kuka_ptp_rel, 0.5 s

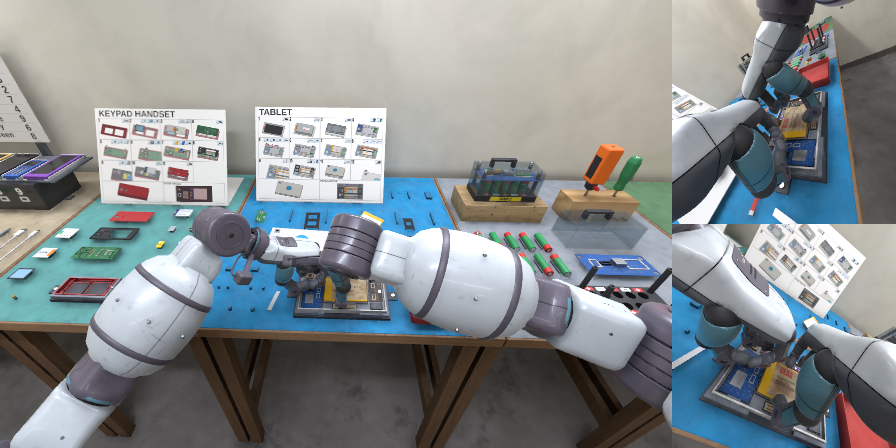R joints 90 31 -73 114 30 -92 75, 701 6 28, 0 -1 -100, 100 -5 0, 34, tips 23 21 141, 23 95 142, 8 56 79. L joints 59 30 -26 107 63 -75 -22, 707 81 15, 4 -16 -99, -50 85 -15, 0, tips 24 -50 128, 30 -66 134, 9 -56 79. Torso joints 394. Base. Camera 234 3 557, 80 3 -60, 4 -100 0

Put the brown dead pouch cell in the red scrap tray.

R: PTP_REL {A1 1.70, A2 -0.03, A3 0.46, A4 0.63, A5 1.79, A6 -1.26, A7 0.00}
R: GRIP(18.9)
